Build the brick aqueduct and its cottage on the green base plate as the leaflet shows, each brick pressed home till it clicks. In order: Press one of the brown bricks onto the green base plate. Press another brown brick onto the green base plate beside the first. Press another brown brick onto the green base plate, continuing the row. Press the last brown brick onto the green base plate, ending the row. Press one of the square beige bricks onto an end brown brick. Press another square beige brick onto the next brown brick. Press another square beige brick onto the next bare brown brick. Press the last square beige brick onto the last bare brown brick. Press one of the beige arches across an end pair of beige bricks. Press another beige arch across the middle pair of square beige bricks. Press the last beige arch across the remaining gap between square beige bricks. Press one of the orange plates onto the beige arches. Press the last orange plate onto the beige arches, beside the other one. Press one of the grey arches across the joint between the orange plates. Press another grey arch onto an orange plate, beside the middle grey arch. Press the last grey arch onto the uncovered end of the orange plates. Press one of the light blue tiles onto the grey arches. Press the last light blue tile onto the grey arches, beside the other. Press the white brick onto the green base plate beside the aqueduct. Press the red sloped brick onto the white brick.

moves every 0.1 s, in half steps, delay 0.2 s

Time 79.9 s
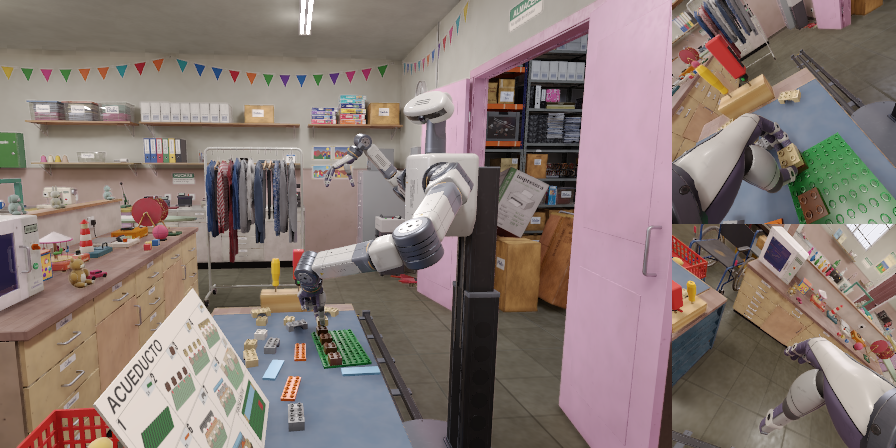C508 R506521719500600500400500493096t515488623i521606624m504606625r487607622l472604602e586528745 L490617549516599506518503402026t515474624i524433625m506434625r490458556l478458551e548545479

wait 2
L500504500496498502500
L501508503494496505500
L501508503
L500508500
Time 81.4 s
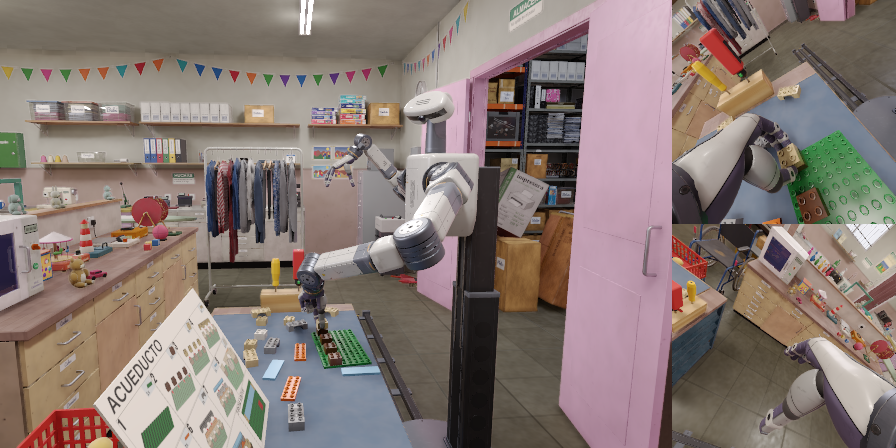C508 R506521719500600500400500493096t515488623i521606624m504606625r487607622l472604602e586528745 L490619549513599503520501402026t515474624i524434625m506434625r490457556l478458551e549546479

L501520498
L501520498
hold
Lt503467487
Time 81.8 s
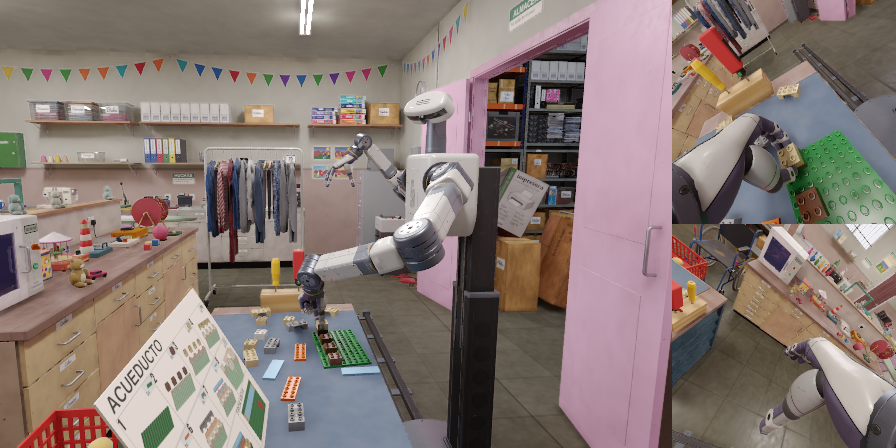C508 R506521719500600500400500493096t515488623i521606624m504606625r487607622l472604602e586528745 L490620549512599503520501402025t515474624i524434625m507434625r490457556l478458551e549546480

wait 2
L501510498t501482495i499508498m499509497
L501502498t499500500i500501500m500501500
L501502498t500502500i500498500m500498500
L501498498t500504500i500496500m500496500
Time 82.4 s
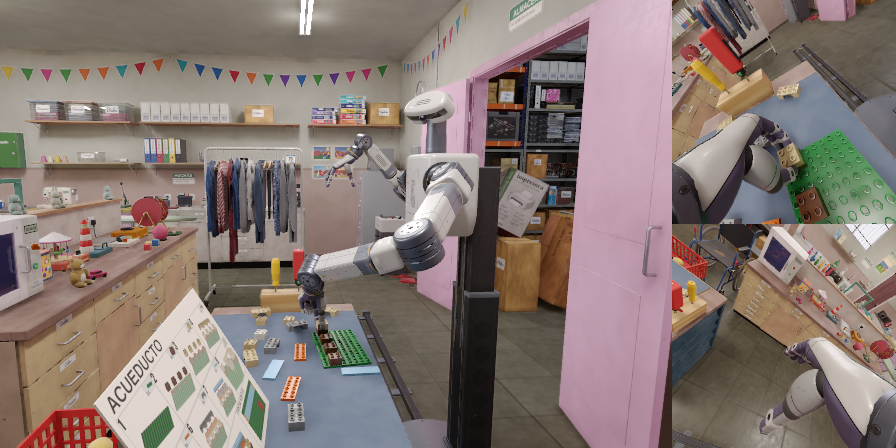C508 R507521720500600500400500493096t515488623i521606624m504606625r487607622l472604602e586528745 L490620549512599503520501402026t516475624i524434625m507434625r490457556l478458551e549546480

L501478498t500504500i500494500m500493500r500501502l500501501e500482493
L501450498t499504500i500494500m499493500r500502504l500500503
L500422500t499502500i500497500m499496500r500501503l500501504
L501406503m499500500r500501506
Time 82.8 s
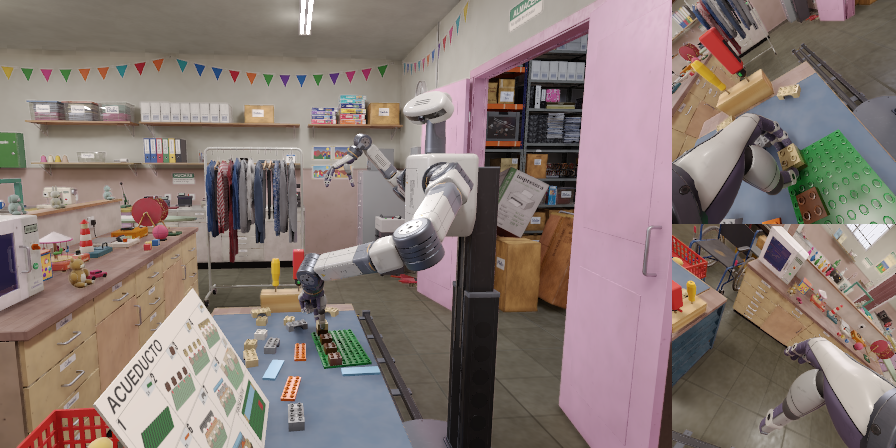C508 R506521719500600500400500493096t515488623i521606624m504606625r487607622l472604602e586528745 L490618549513599503520501402034t516479624i524430625m507430625r490457557l478458551e549545479

L500402500t500499500l501502505
L500410500500500500500m500501500r500501505l501502503
L500428500r500500502l501501503
L500448500r500500502
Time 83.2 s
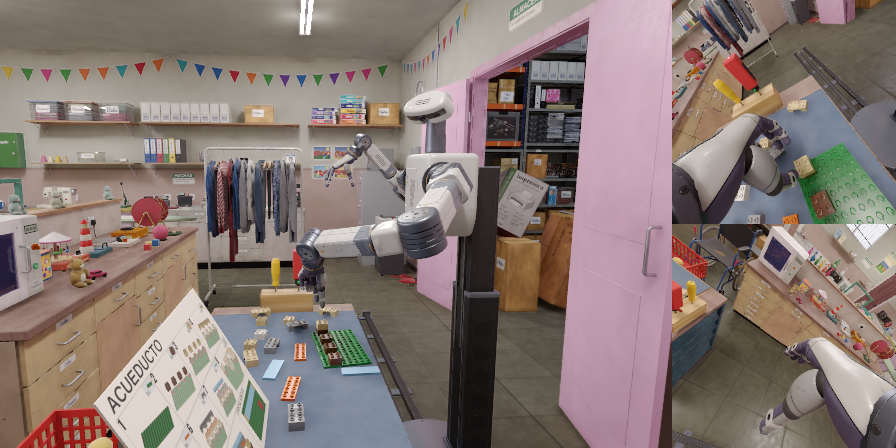C508 R506521719500600500400500493096t515488623i521606624m504606625r487607622l472604602e586528745 L490600549513599503520500402039t515481624i524426625m506426625r490459563l478460556e550538476

L500472500l500500501
Ll500500501
hold
hold
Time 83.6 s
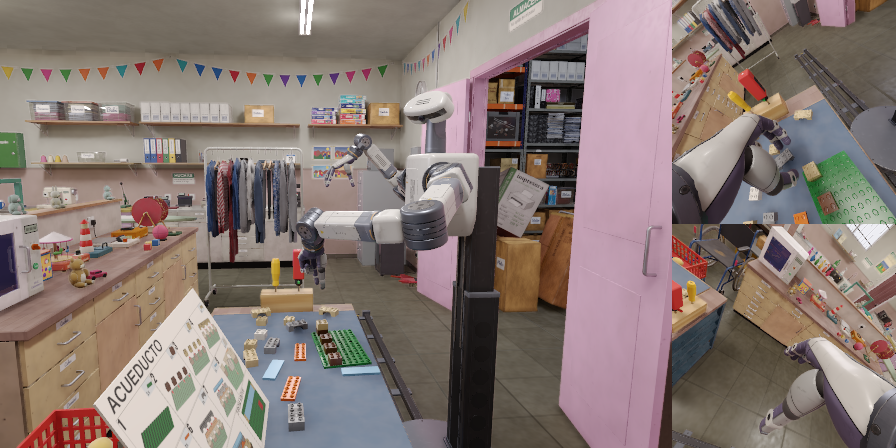C508 R506521719500600500400500493096t515488623i521606624m504606625r487607622l472604602e586528745 L490588549512599503520500402038t515480624i524426625m506427625r490459566l479461559e550534474

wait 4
L499502502
L498504506499500502500
L498506513496502502500
L494508523493504503500e484520513
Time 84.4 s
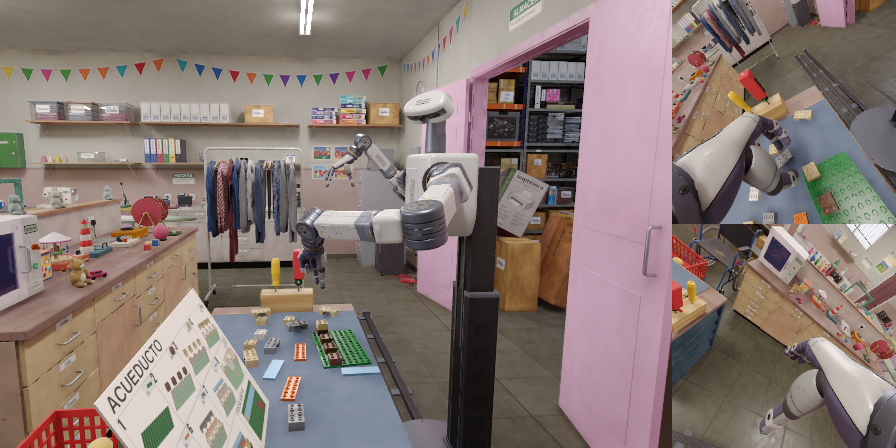C508 R506521719500600500400500493096t515488623i521606624m504606625r487607622l472604602e586528745 L490588549513599503520501402038t515480624i524426625m506427625r490459566l479461560e550534474

L492510533491504506500e478534521
L488514543490502508500e476544527
L483514549489498512500e475554536
L480512554488494514500e478566543
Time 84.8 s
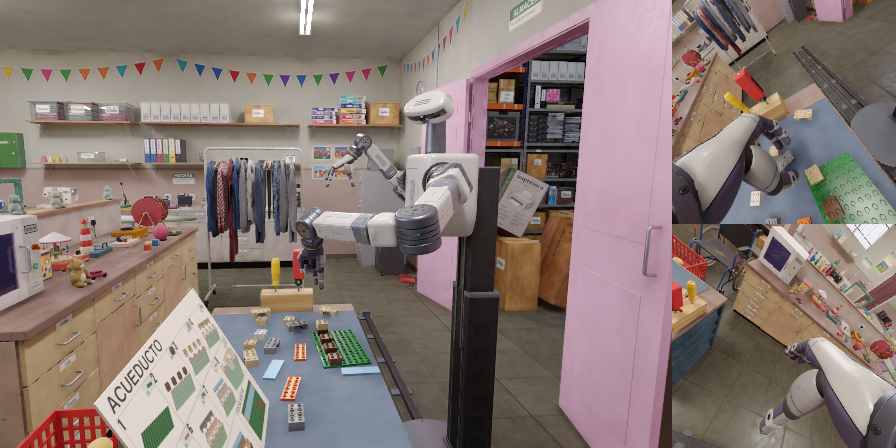C508 R506521719500600500400500493096t515488623i521606624m504606625r487607622l472604602e586528745 L489590553510599499518497402038t515480624i524426625m506427625r490459566l479461560e547538477

L476508556491488516500e482574551
L472504556495482518500e489580558
L466500550498472518500e498584564
L463496543500462517500e506588569
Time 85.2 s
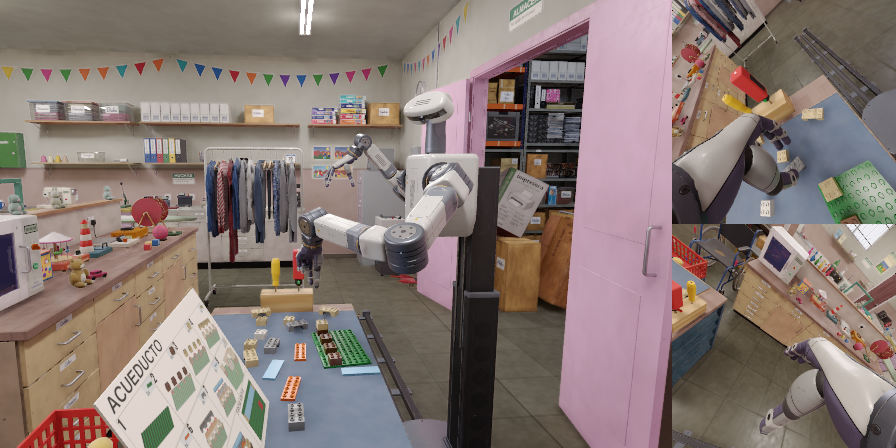C508 R506521719500600500400500493096t515488623i521606624m504606625r487607622l472604602e586528745 L484592564501600491523491403038t515480624i524426625m506427625r490459566l479461560e542551486

L462492530504454515500e517588575
L467492513507448512500e526586579
L471496497509440508500e536580578
L475502480511436505500e543572578
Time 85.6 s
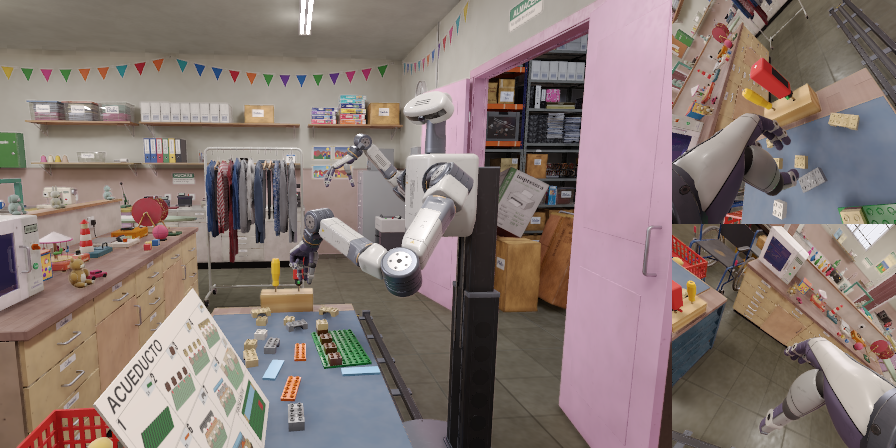C508 R506521719500600500400500493096t515488623i521606624m504606625r487607622l472604602e586528745 L476591573492599491548496412038t515480624i524426625m506427625r490459566l479461560e543570501

L482508466511436502500e546562575
L492516456509436497500e548554572
L501520452509440494500e544542564
L507520451506446495500e540532554
